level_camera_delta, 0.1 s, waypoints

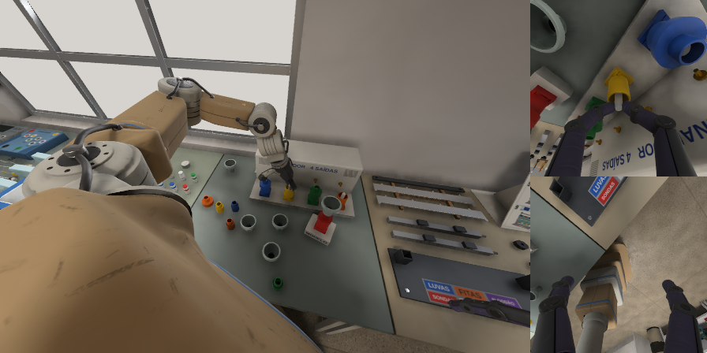R 368 375 -12, -9 100 -5, 45 0 -89, 126, tips 0 -74 146, 0 74 147. L 95 510 455, 33 93 17, -44 0 90, 7, tips 0 12 145, 0 -12 146. Base. Head 48 45. Camera 611, 0 72 70, 100 0 0

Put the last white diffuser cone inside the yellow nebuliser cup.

R500500500500499500500t500500500i500500500 L500501500500500499493t500491496i500513494 E496500
